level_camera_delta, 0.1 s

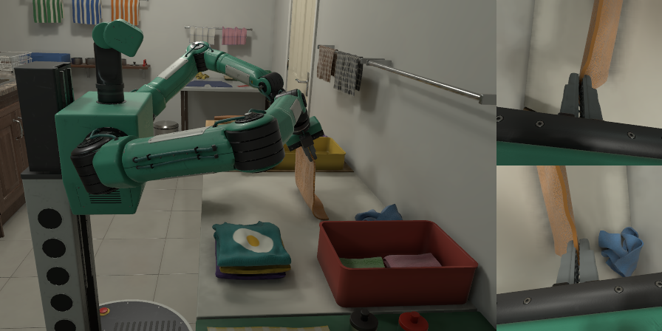R 209 402 1202, 41 83 37, 88 -47 9, 3. L 189 402 1414, 49 83 -26, -87 49 -9, 3. Base. Camera 610, 1 34 94, 100 -3 0

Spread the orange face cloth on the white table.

R471521496499500503501 L471521497500500503501 B500500500
